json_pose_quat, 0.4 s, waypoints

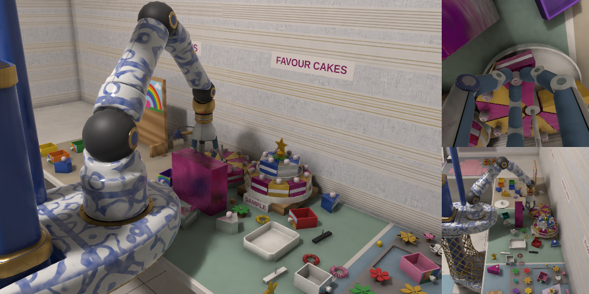R 517 206 859, 1 1 -100, 79 62 1, 12, tips 0 -13 146, 13 7 146, -12 7 146. Base. Camera -321 -692 1391, 67 65 -36, 70 -71 2
{"arm": {"position": [0.517, 0.206, 0.859], "rotation": [0.004, 0.438, 0.899, 0.006], "gripper": 0.012, "thumb": [0.000, -0.013, 0.146], "index": [0.013, 0.007, 0.146], "middle": [-0.012, 0.007, 0.146]}, "base": [0.000, 0.000, 0.000]}

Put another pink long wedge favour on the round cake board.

{"arm": {"position": [0.516, 0.205, 0.855], "rotation": [0.005, 0.439, 0.899, 0.005], "gripper": 0.018, "thumb": [0.000, -0.016, 0.146], "index": [0.016, 0.009, 0.146], "middle": [-0.015, 0.009, 0.146]}}
